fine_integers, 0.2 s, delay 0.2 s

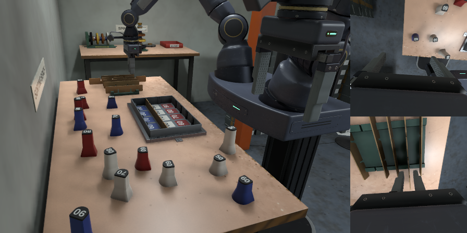R 408 -450 66, 0 -1 -100, 0 -100 1, 22. L 341 399 229, 0 0 -100, 0 -100 0, 110. Base. Camera 643 700 364, -34 -85 -41, -93 35 5
40830,-45031,6612,31362,36,-37,2224,34105,39926,22891,-31405,0,30,11000,0,0,0

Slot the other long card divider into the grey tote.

41118,-45055,4960,31361,-88,-45,2224,34093,39938,22888,-31409,-1,23,11000,1,-1,0
